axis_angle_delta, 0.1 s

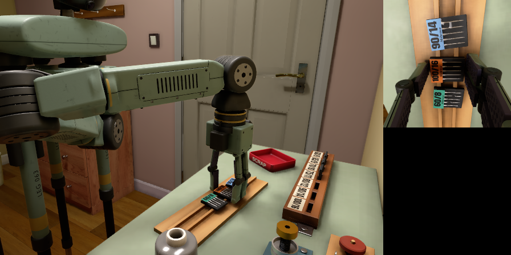R 617 -63 936, 0 -1 -100, 95 -31 1, 50. Base. Camera 734 -570 1226, -35 89 -29, 93 37 1

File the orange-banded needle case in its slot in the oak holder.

position: 0.0 0.0 0.0; gripper: 3.9
base: 0.0 0.0 0.0
